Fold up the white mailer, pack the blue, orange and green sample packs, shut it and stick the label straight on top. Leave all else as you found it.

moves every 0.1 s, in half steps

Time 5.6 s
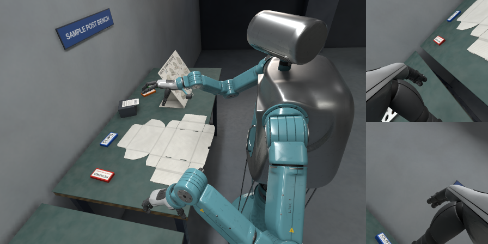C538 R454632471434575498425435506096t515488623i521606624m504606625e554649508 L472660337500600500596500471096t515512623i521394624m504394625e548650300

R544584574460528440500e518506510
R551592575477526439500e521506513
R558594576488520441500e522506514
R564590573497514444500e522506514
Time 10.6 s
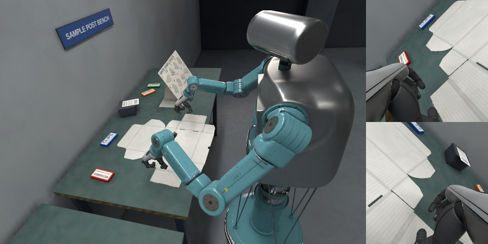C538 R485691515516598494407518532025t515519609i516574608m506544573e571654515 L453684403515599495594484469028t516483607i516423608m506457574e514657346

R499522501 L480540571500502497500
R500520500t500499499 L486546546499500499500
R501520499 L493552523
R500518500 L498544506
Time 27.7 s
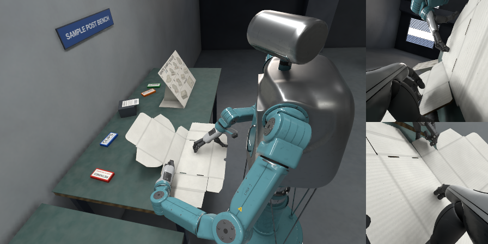C538 R519702443502600500400502491096t515463606i521630607m504630608e599674487 L463693404466571562463550422030t516484607i516422607m506457574e522652318

L557464524477488501500
Rm498482508 L556466539473486500500
L544472553474486499500
L528482559477488493500t501500500
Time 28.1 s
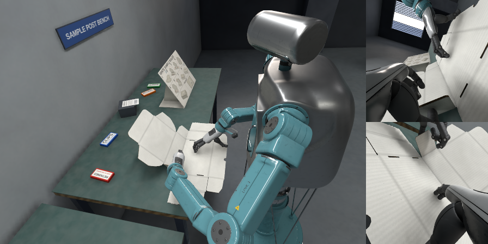C538 R519702443502600500400502491096t515463606i521630607m504630608e599674487 L473687411461581544471535411030t516484607i516422607m506457574e518640308

L514490563480490490500
L503502569481490488500
L491514573482492487500e460518575
L482526565488494487500e466518574
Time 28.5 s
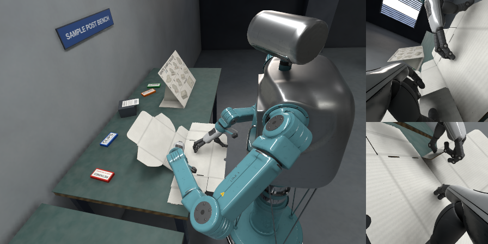C538 R519702443502600500400502491096t515463606i521630607m504630608e599674487 L474688423465588532478525406031t517485607i516422607m506456574e507639320

Rm498483508 L480530549492496488500
L488518529497486489500t499499500
L495494512499474486500
L505476497501462484500
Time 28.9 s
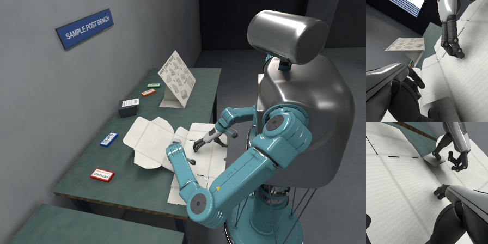C538 R519702443502600500400502491096t515463606i521630607m504630608e599674487 L472690430472593525494524403029t516484607i516422607m506457574e505642328

R510522506 L511466491502456483500
R515502508 L516470488506458487500
R516480509 L523476489509464492500
R509468511501496487500 L526480489511466494500
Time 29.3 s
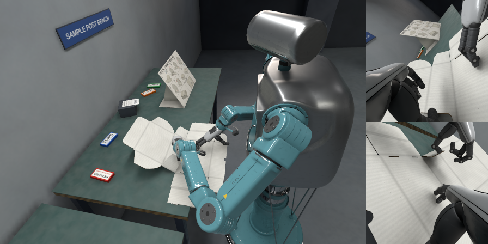C538 R521699445506600501401506491096t515463606i521630607m502616615e598674488 L476684428473594521524528407029t516484607i516422607m506457574e512648326

R498462511501488493500m500497501 L526482489511466494500
R485468516500472497500m502512494 L526482489511466494500
R474480520499460499500m502515493 L528482487510468495500
R469486523499454501500m501512494 L526482489510468495500
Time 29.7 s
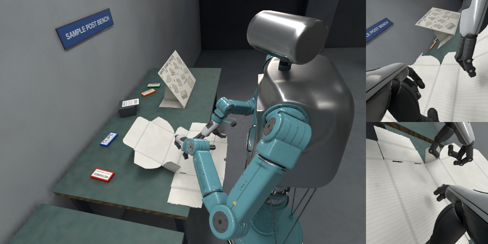C538 R518693448507600502405508469096t515463606i521630607m504627610e591672493 L482680425472593522547533418029t516484607i516422607m506457574e521656325

R467488525499452501500 L526482489511468494500
R467488525499452501500m500502499 L528480490511468494500
R467488525499452501500 L528482487510466495500
R469488526499452501500 L526482489510466495500
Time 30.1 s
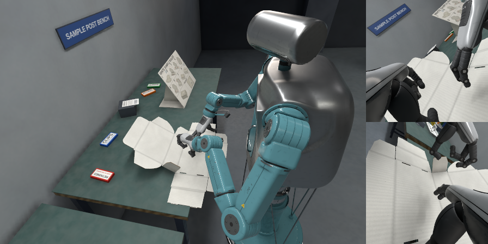C538 R511691453505600504423507437096t515463606i521630607m504630608e583666504 L487675422471593523567537435029t516484607i516422607m506457574e530663327

R472490523496454502500 L525484490508470494500
R482494514497472500500 L517490493505480497500
R493498505 L505496497
L501500499500500500500
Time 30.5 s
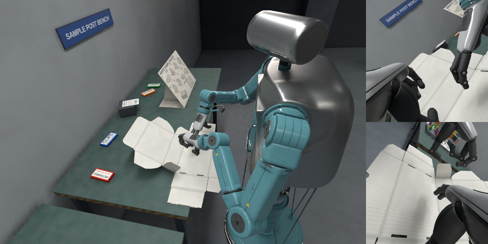C538 R508689456504600504434505425096t515463606i521630607m504630608e578662509 L490674421470593522575538445029t516484607i516422607m506457574e536667331

R500500500500500500500
hold
B499500500
B492499502
B478497505
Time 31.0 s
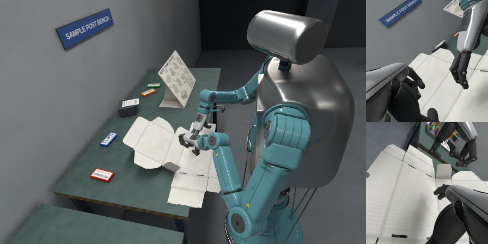C538 R508690456504600504435506425096t515463606i521630607m504630608e579662508 L491674421470593523574537445029t516484607i516422607m506457574e538667330

B464494508
B452493511
B446492512
B445492513
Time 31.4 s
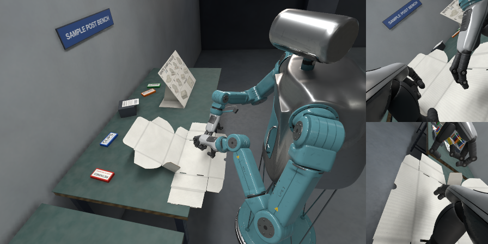C538 R527689450504600504437506423096t515463606i521630607m504630608e595662505 L510674415469593522576537447029t516484607i516422607m506457574e559667325

B449492512
B457493510
B470495507
B485498503
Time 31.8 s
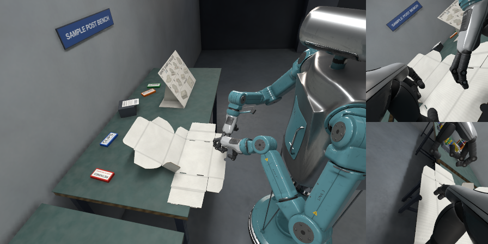C538 R545689445503600504439505421096t515463606i521630607m504630608e611662502 L530673409468593521577538449029t516484607i516422607m506457574e581667322

hold
hold
hold
hold
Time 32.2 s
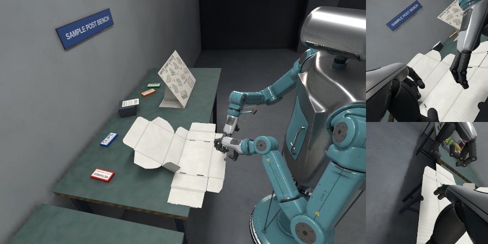C538 R545689445504600504439505421096t515463606i521630607m504630608e612662502 L530674409469593521578537449029t516484607i516422607m506457574e582667322

hold
hold
R456504507501490499500 L499522501501498501500
R413508516503482500500 L499544501502494504500
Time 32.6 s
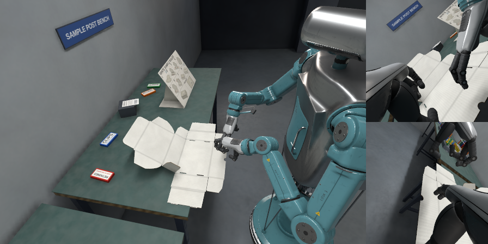C538 R542690446504600505441506419096t515463606i521630607m504630608e609661502 L530675409468593521578538450029t516484607i516422607m506457574e583667321

R394508520503478500500 L497556500502494504500
R396510520503476500500 L499556499503494503500
R396508517503476500500 L500554500503494503500
R396510517503478500500 L500550500502494504500
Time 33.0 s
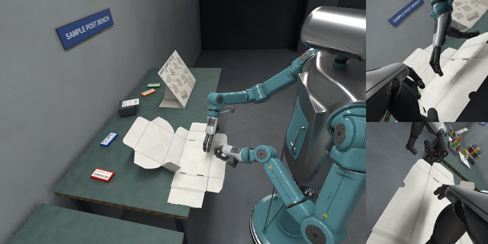C538 R520692450504600507456508410096t515463606i521630607m504630608e590653496 L529687409465591521579541454029t516484607i516422607m506457574e591669321

R402512520503480500500 L499548501500496503500
R415518518503482500500 L499544501501496501500
R445530510503488500500 L500540500e511502502
R476540506 L500536500e507502501
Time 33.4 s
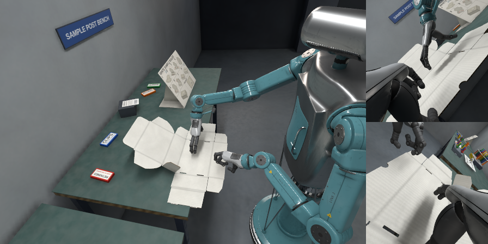C538 R503696453504600509469510406096t515463606i521630607m504630608e574642485 L529696409463591520580542457029t516484607i516422607m506457574e595670322

R495540506 L499532499e507502501
R500534506501500501500 L497528500e507502504
R504530504 L499528501e507502504
R507532504 L496528502e503502505
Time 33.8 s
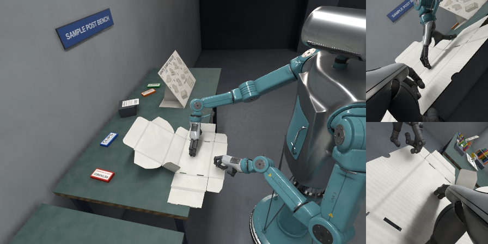C538 R502701454503600509469509405096t515463606i521630607m504630607e574642483 L529702409463591520580542457029t516484607i516422607m506457574e597671322

R507530504 L480518504e489502509
R506526502 L464504508e475500513
Ri500499501m500498504 L462486506e469498510
Rm500497505 L472472504e471496506
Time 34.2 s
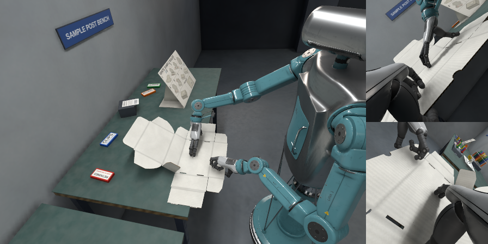C538 R502702454500600505469505405096t515463606i521631606m505632605e575643484 L524704411463591520580542457029t516484607i516422607m506457574e593671324

Ri500498501m499497505 L478456504e470496503
Rm499496506 L478444504e468494503
Ri500498501 L471442506t500500499e462492506
Rm499495506 L462444509e457490512
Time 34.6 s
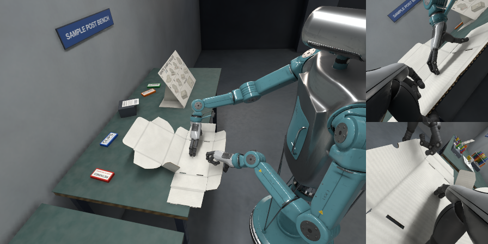C538 R502702454500600505469504405096t515463606i521630607m504633606e575643484 L519694411463591520580542457031t516485608i516422607m506457574e587670325

Rm499494506 L452454511t500498498e453490517
Ri500499501 L444464515e452488521
Rm499493506 L439476515500498500500t499497498e453488523
L436486515
